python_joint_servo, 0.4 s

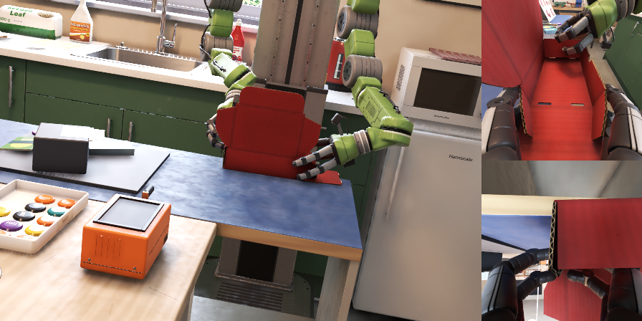R joints -24 -37 20 105 141 41 114, 466 -104 50, 85 7 -53, -8 100 0, 22, tips 18 -16 131, 18 23 131, -18 15 130, -18 -16 130. L joints 17 -17 47 49 100 -117 23, 439 79 31, 7 -89 -45, -100 -8 0, 124, tips 18 71 147, 18 -69 149, -18 -66 149, -18 67 149. Torso joints 807. Base. Camera 1889 55 452, -95 -8 -29, -13 98 14
right.servo_j([-0.414, -0.647, 0.357, 1.832, 2.453, 0.711, 1.991])
right.gripper.move(0.022)
right.move_thumb(0.018, -0.016, 0.131)
right.move_index(0.018, 0.023, 0.131)
right.move_middle(-0.018, 0.015, 0.130)
right.move_ring(-0.018, -0.016, 0.130)
left.servo_j([0.297, -0.304, 0.818, 0.847, 1.749, -2.042, 0.399])
left.gripper.move(0.124)
left.move_thumb(0.018, 0.071, 0.147)
left.move_index(0.018, -0.069, 0.149)
left.move_middle(-0.018, -0.066, 0.149)
left.move_ring(-0.018, 0.067, 0.149)
torso.move(0.807)
base.move(0.000, 0.000, 0.000)

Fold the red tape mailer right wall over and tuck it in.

right.servo_j([-0.413, -0.647, 0.356, 1.831, 2.453, 0.710, 1.990])
right.gripper.move(0.014)
right.move_thumb(0.018, -0.013, 0.129)
right.move_index(0.018, 0.018, 0.129)
right.move_middle(-0.018, 0.011, 0.129)
right.move_ring(-0.018, -0.012, 0.129)
left.servo_j([0.297, -0.303, 0.818, 0.846, 1.750, -2.042, 0.399])
left.gripper.move(0.110)
left.move_index(0.018, -0.066, 0.151)
left.move_middle(-0.018, -0.068, 0.149)
left.move_ring(-0.018, 0.066, 0.149)
